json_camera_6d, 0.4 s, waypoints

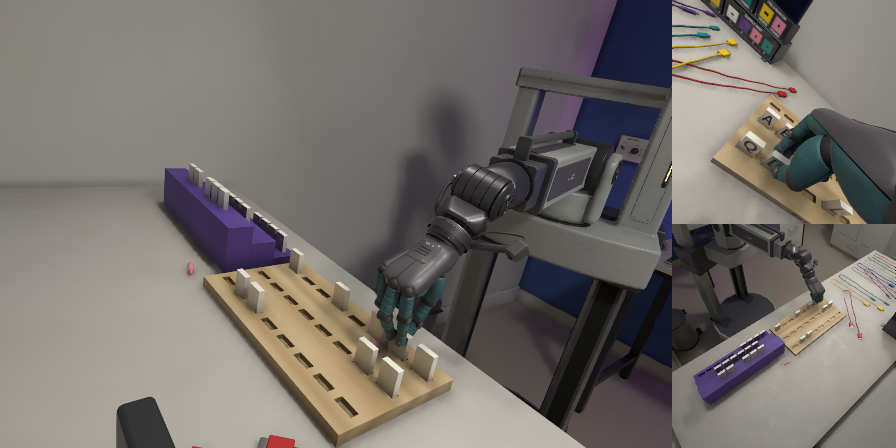R 94 151 607, -20 93 30, -77 4 -63, 10, tips 15 35 122, 23 59 122, 6 61 123, -8 31 78, -18 32 70. Base. Camera 1200, 17 -93 -33
{"arm": {"position": [0.094, 0.151, 0.607], "rotation": [0.602, 0.361, -0.712, -0.773, 0.041, -0.633], "gripper": 0.010, "thumb": [0.015, 0.035, 0.122], "index": [0.023, 0.059, 0.122], "middle": [0.006, 0.061, 0.123], "ring": [-0.008, 0.031, 0.078], "little": [-0.018, 0.032, 0.070]}, "base": [0.000, 0.000, 0.000]}

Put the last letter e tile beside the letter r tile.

{"arm": {"position": [0.093, 0.155, 0.608], "rotation": [0.602, 0.361, -0.712, -0.773, 0.040, -0.633], "gripper": 0.000, "thumb": [0.015, 0.041, 0.120], "index": [0.024, 0.057, 0.122], "middle": [0.006, 0.056, 0.123], "ring": [-0.008, 0.031, 0.077], "little": [-0.018, 0.033, 0.070]}, "base": [0.000, 0.000, 0.000]}
